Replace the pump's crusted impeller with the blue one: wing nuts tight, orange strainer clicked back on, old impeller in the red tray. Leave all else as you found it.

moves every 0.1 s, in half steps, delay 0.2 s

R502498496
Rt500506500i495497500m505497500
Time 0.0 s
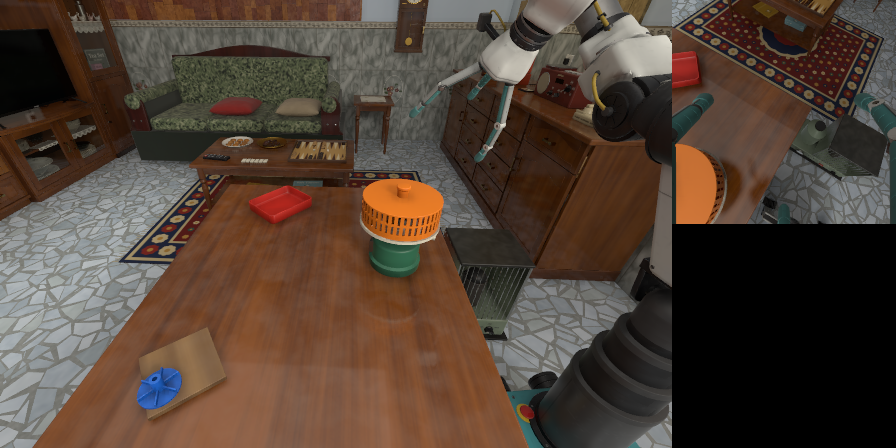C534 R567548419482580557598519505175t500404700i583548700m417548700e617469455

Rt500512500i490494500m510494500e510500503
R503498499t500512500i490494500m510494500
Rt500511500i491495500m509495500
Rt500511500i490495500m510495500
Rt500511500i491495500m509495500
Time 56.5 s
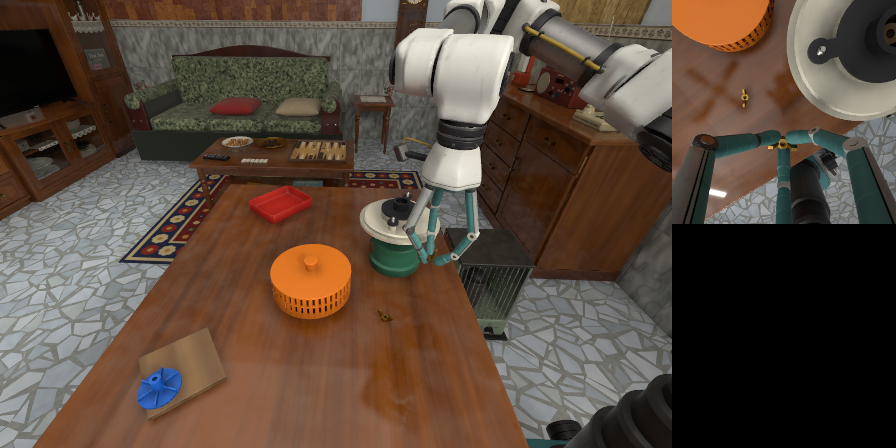C534 R544590350500600501594500533008t500489699i507504699m489506700e579497428

R503602479499522502500e457558488
R503576490e475552501
R502548496500504500500
R502522496
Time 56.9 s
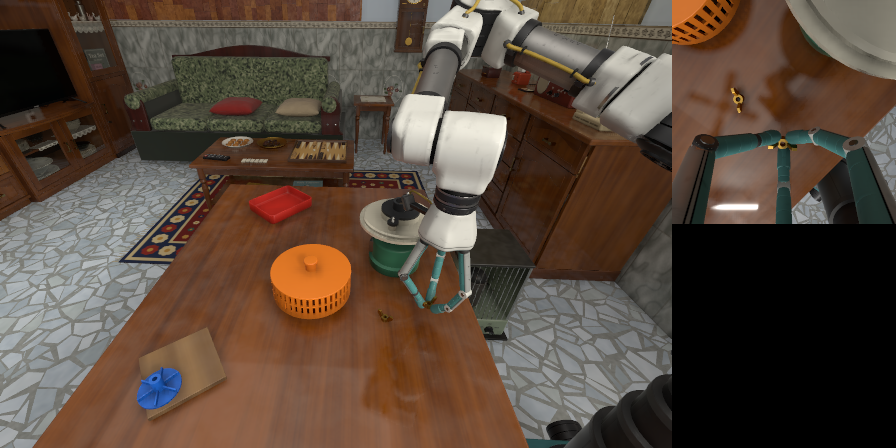C534 R544610343500600500600500510008t500489699i507504699m489506700e568504421

Rt500506498i494496498m509494497
Rt500502499i498499499m503498499
Rt500499500i500501500m499500500
Rt500499500i501501500m498500500
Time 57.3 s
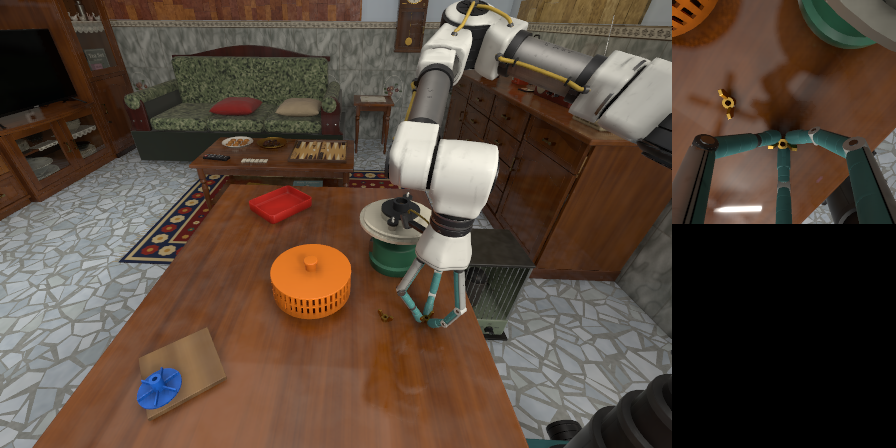C534 R544616342500600500600500508008t500489699i508504699m489506700e565508420

Rt500498500i501501500m498501500
Rt500498500i502502500m497501500
Rt500494500i506504500m494503500
Rt500491500i508505500m491505500
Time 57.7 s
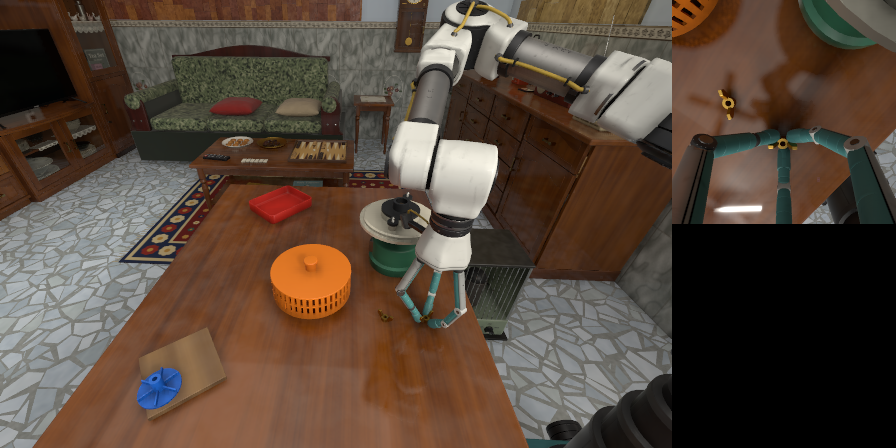C534 R544616342500600500600500508012t500487699i509505699m488507700e565508420

Rt500494500i507504500m492505500
Rm494504500
hold
Rm501500500
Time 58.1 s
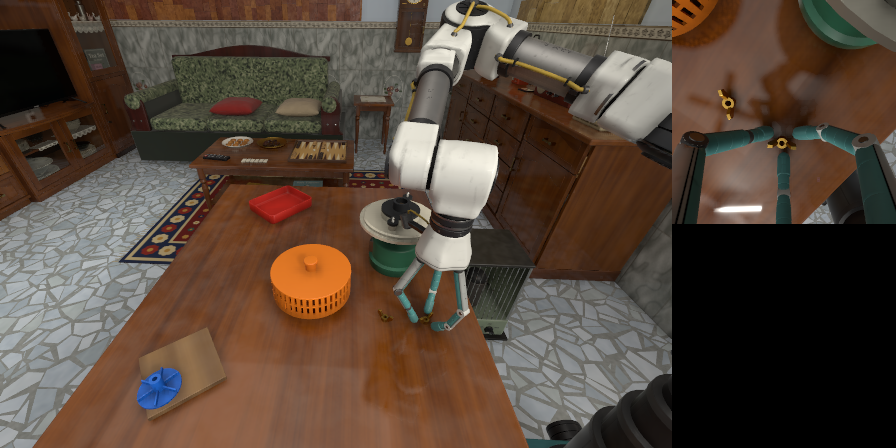C534 R544616342500600500600500508029t500479699i517510699m480511699e565508420

Rm503498500
hold
hold
hold
R501472498
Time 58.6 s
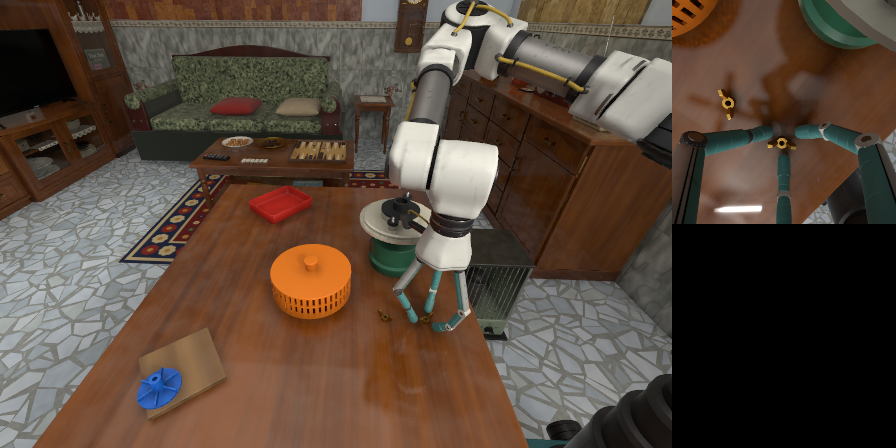C534 R544616342500600500600500508031t500479699i518511699m480511699e565508420

R501444498t500496500i503502500m497502500
R502410501500502500500t500491500i508505500m493505500
R503390504500506500500t500491500i508505500m492505500e543458521
R500376509500510500500e551452523
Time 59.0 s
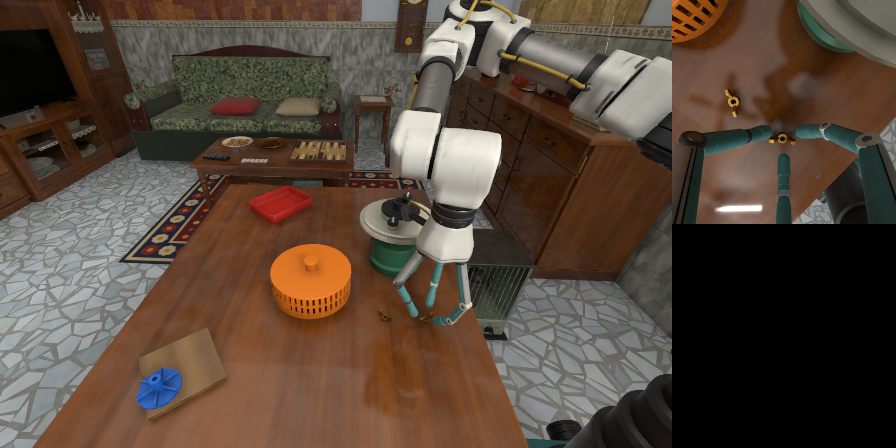C534 R544611342500600500600500508034t500476699i520512699m479512699e566506421

R499372515500512500500
R496374531500514500500i501500500
R493380548500516500500
R488396572500518500500
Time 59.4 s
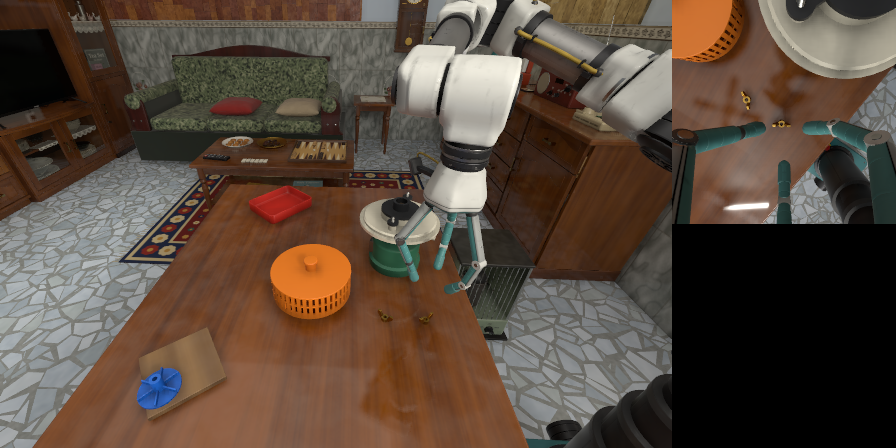C534 R544592344500600500600500503050t500469699i527516699m473516699e574498424

R484416592500518500500e579512552
R482440611501518498500e580526554
R480462619501516498500e576534550
R478480623503514499500
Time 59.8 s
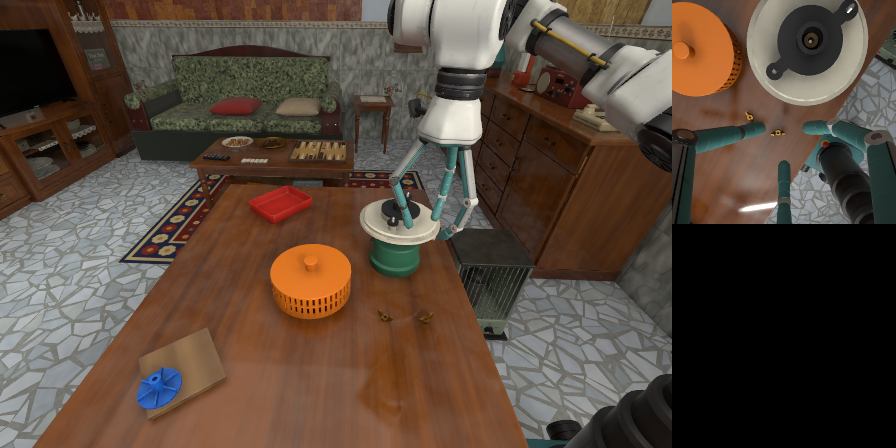C534 R541572358499600499600501491050t500469699i527516699m473516699e587497432

R479494617502512501500
R484512588
R492524554
R498522523
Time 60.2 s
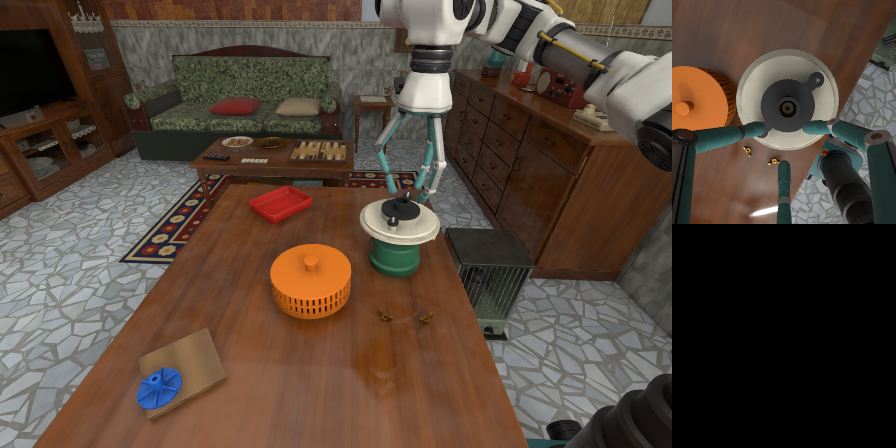C534 R537569380500600499599500483050t500469699i527516699m473516699e600503441

R499510506503500499500
hold
hold
hold
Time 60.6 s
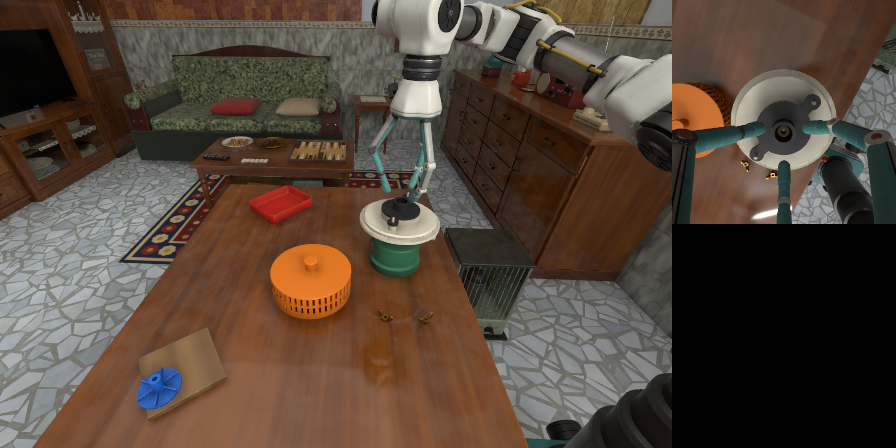C534 R536572385500600499598500482050t500469699i527516699m473516699e603508443

R502514496t500502500i498499500m502499500
R502530496t500504500i496498500m504497500
R502540496
R503536499i496498499m503498499
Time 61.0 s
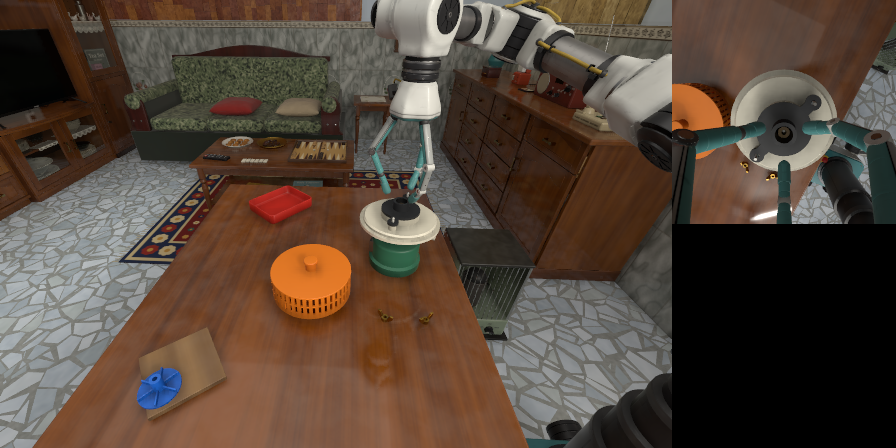C534 R536574385500600500598500482048t500470699i526515699m473516699e602507443

R503522499t500507499i491495498m509495498
Rt500502500i497499500m503499500
Rt500499500i502501501m498501501
R502498496t500500501i503502501m497502501
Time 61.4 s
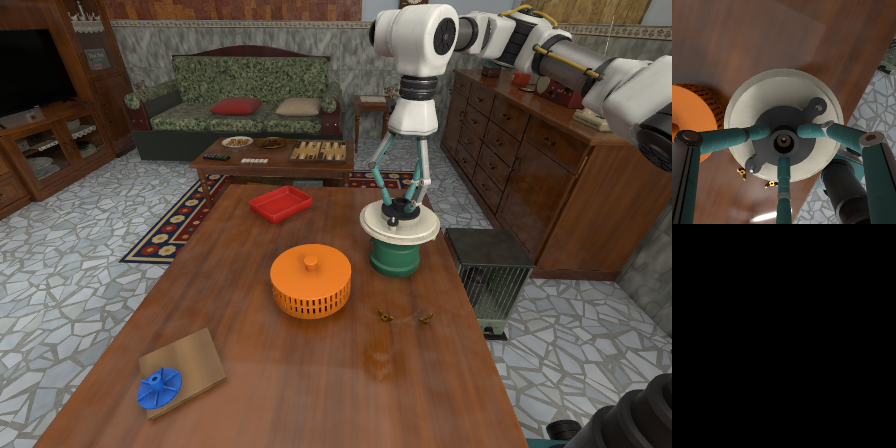C534 R536580385500600500598500482032t500476699i519511698m481511698e602510444

Rt500503501
hold
Rt500505500
Rt500503499i497498500m503498500
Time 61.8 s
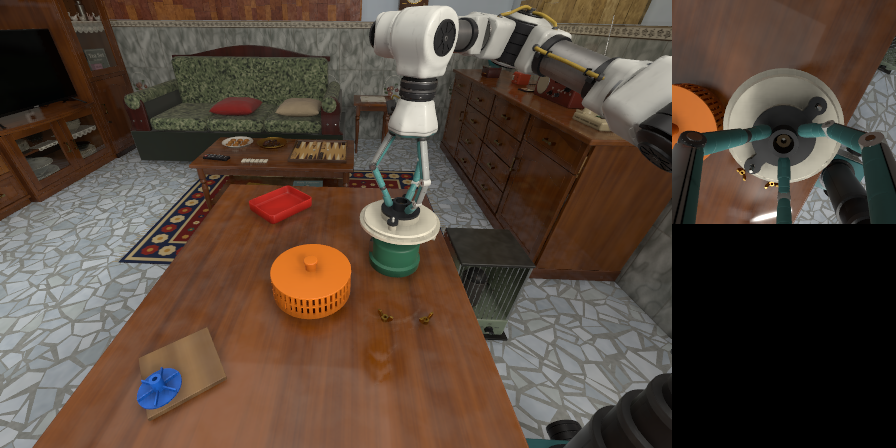C534 R536580385500600500598500482036t500477700i522513699m478513699e602510444

Rt500508497i490494497m510494497
Rt500512496i484491495m516491495
Rt500513496i485491495m515491495
hold
hold
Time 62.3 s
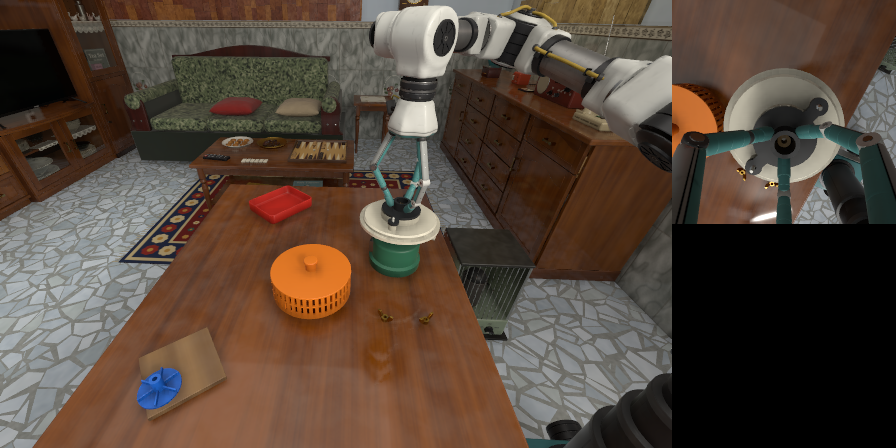C534 R536580385500600500598500482029t500481699i518511699m481511698e602510444

R503486499
R503474499e505490498
R504466497
R498464499
R480464510
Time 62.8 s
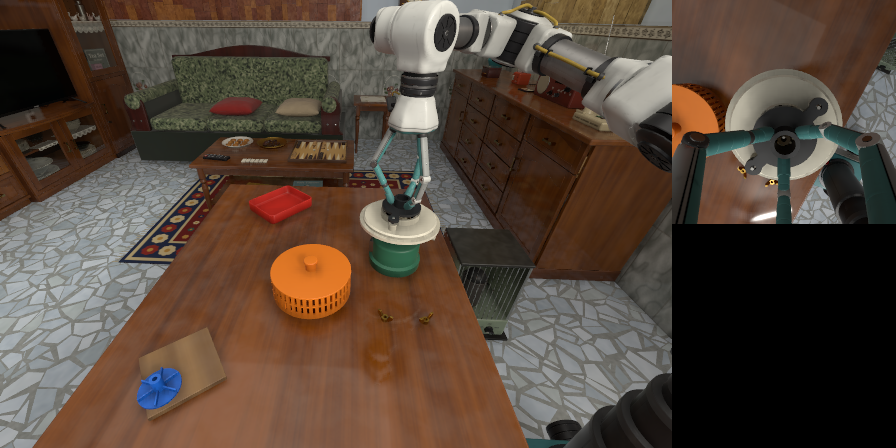C534 R536578385500600500598500482028t500481699i518511698m482510698e603509444

R455466525
R429476541
R410486552
R401492559e459486480
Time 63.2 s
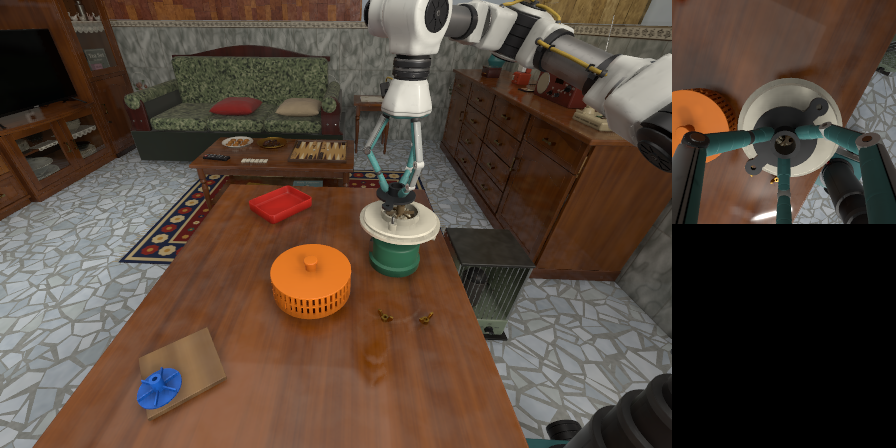C534 R533573387500600500598500482028t500481699i518511699m482511698e601507442

R397496561
R398500559
R404510556
R425540544
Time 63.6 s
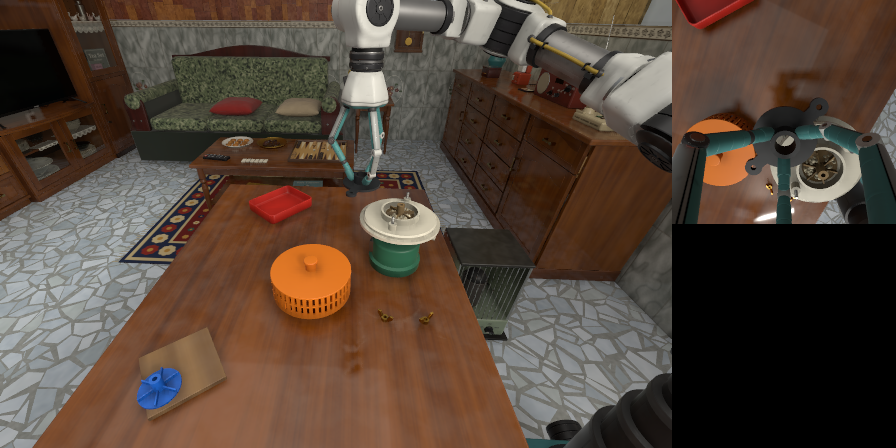C534 R513571398501600500598499482028t500481699i518511699m482511698e594504439

R450572529
R475600515e482532500
R488612506
R497618501
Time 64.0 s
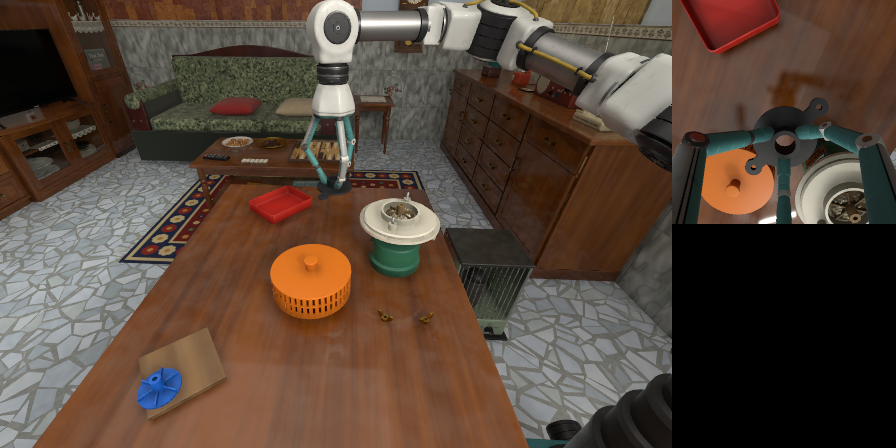C534 R500580406501600500598499482028t500481699i518511699m482511698e585505435

R501618498i486490495
R503612499e492560507
R503600499
R501574498
